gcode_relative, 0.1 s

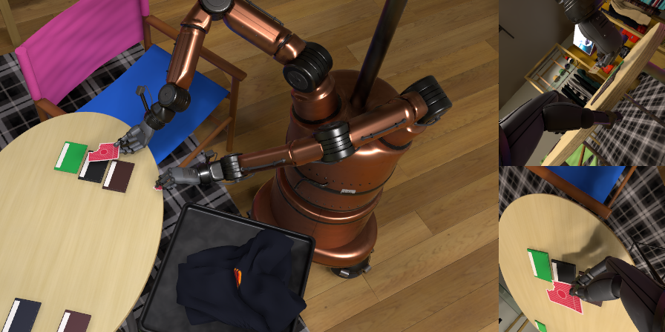R 367 -622 858, 76 -64 -7, -6 4 -100, 0, tips 13 33 106, 18 43 106, 3 41 107, -10 38 102. L 422 -470 801, 37 -59 -72, -34 63 -69, 25, tips 57 -7 96, 13 -53 106, 5 -37 63, -8 -34 56. Camera 1209 -97 2262, -54 -9 -84, -29 95 8

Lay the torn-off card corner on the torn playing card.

T2 G91 G1 X-0.7 Y1.6 Z-0.2 A0.0 B0.0 C0.0 S28.3
